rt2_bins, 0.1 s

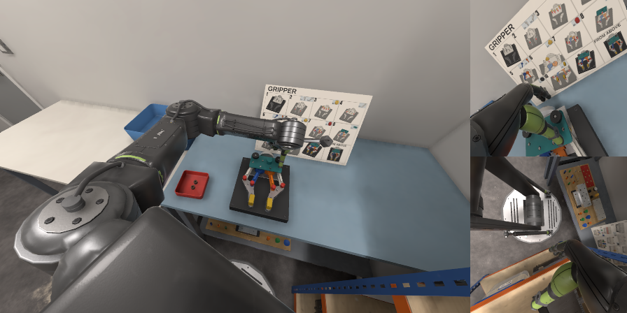R 1 -252 755, -43 -49 -76, 48 59 -65, 96, tips 15 -12 123, 21 106 124, 4 106 125, -13 107 122, -28 104 102. L 527 116 959, 1 -1 -100, -91 -41 0, 82, tips 15 2 125, 24 -93 127, 6 -96 125, -10 -40 66, -21 -39 59. Base. Head 33 49. Camera 85 43 1424, 55 36 -76, 55 -84 0

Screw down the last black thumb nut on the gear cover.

0 128 128 128 128 128 128 0 128 128 128 128 128 128 128 128 128 128 128 128 128 128 128 128 128 124 128 128 128 71 128 128 128 128 132 128 128 132 128 128 128 128 128 128 128 128 128 128 128 128
